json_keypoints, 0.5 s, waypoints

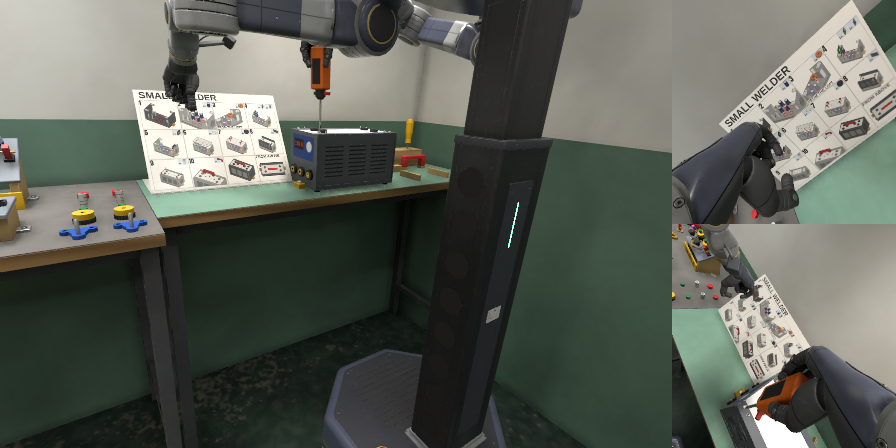R 372 143 1179, 2 -6 -100, 87 49 -1, 34, tips 17 23 124, 21 71 125, 4 73 126, -13 72 122, -28 69 109. L 482 455 1037, 0 0 -100, -100 8 0, 16, tips 17 -25 106, 17 -69 107, 7 -43 74, -10 -41 66, -21 -39 60. Base. Camera -550 689 1104, 78 -53 -34, -55 -83 5
{"right": {"points": [368.9, 150.3, 1298.6, 348.1, 130.2, 1179.0, 395.4, 156.5, 1178.6], "thumb": [17.0, 22.6, 124.0], "index": [21.1, 70.8, 125.4], "middle": [4.0, 72.8, 125.5], "ring": [-13.4, 71.7, 121.7], "little": [-28.0, 68.7, 109.2]}, "left": {"points": [481.8, 454.6, 1157.1, 463.8, 456.3, 1037.2, 499.6, 453.5, 1037.1], "thumb": [17.1, -25.1, 106.3], "index": [17.1, -68.8, 107.4], "middle": [6.5, -43.2, 73.8], "ring": [-9.9, -40.5, 65.7], "little": [-21.2, -38.7, 59.9]}, "base": [0.0, 0.0, 0.000]}

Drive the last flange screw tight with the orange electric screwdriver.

{"right": {"points": [370.2, 149.2, 1287.7, 355.4, 132.2, 1168.3, 389.8, 151.3, 1167.7], "thumb": [17.9, 54.7, 112.9], "index": [20.6, 52.5, 119.6], "middle": [4.9, 61.4, 121.8], "ring": [-12.4, 66.8, 120.7], "little": [-27.9, 69.0, 109.1]}, "left": {"points": [482.3, 454.7, 1157.3, 464.3, 456.4, 1037.3, 500.3, 453.6, 1037.3], "thumb": [17.0, -25.1, 106.3], "index": [16.9, -68.9, 107.3], "middle": [6.5, -43.5, 73.6], "ring": [-10.0, -40.7, 65.1], "little": [-20.9, -38.6, 59.8]}}
